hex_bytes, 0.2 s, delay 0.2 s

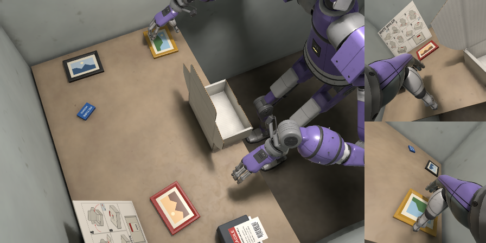R -81 1206 1032, -3 100 -1, -94 -3 -33, 96, tips 15 -12 123, 21 104 125, 4 106 126, -12 107 122. L 233 1182 404, -2 100 0, 85 2 53, 96, tips 15 12 123, 21 -106 124, 4 -107 126, -13 -107 122. Base. Camera 2092, 0 90 44, 100 0 0

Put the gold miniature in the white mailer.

7E880B81C800800800000800800800800800800800800800800800800800800800800800800000800800800800800800800800800800800800800800800
